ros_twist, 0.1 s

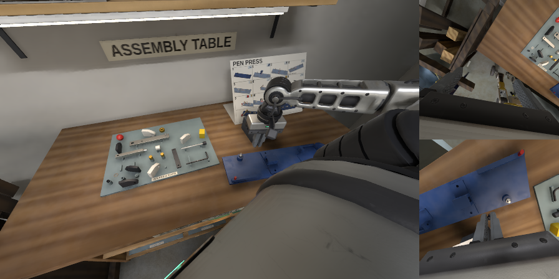R 260 -399 948, 0 1 -100, 57 82 1, 8. L 436 363 1251, 0 0 -100, 0 -100 0, 110. Base. Head -38 48. Camera 102 -49 1347, 53 -41 -74, -62 -79 0

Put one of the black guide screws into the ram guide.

right_twist: {linear: {x: -0.079, y: -0.146, z: -0.058}, angular: {x: 0.01, y: 0.02, z: 0.90}}
right_gripper: {position: 0.000}
left_twist: {linear: {x: 0.000, y: 0.000, z: 0.000}, angular: {x: 0.00, y: 0.00, z: 0.00}}
left_gripper: {position: 0.110}
cmd_vel: {linear: {x: 0.000, y: 0.000}, angular: {z: 0.00}}
head: {pan: 0.00, tilt: 0.00}
